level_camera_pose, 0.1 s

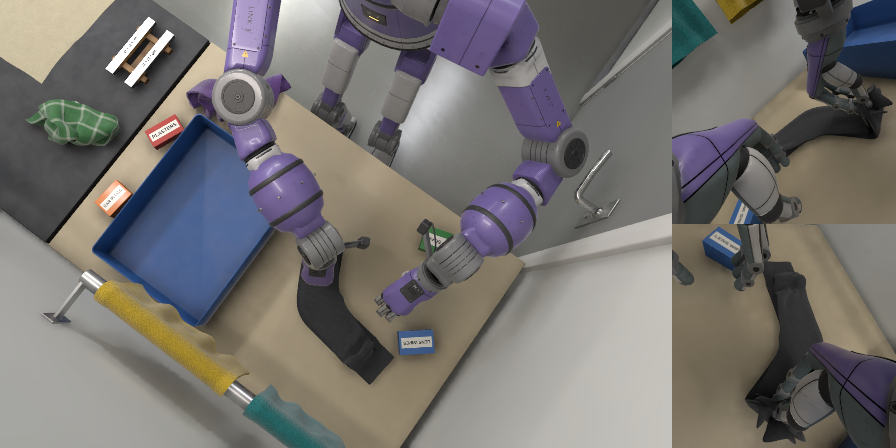R -23 1253 123, 1 86 50, -12 50 -86, 0, tips 15 38 124, 22 51 126, 4 51 125, -13 47 122. L 125 1218 37, -1 100 0, 78 0 63, 40, tips 15 -19 124, 21 -75 125, 4 -75 125, -12 -75 122. Base. Camera 1302, 0 99 15, 100 0 0
R494813281501586550488550414000t500500500i500500500m500500500r500500500 L531804259499600500578500563040t500500500i500500500m500500500r500500500 B500500500

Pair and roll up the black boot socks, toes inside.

R494816279501585553488552416000t504531485i497481491m501491496 L531805259499600500578500563040i500499500
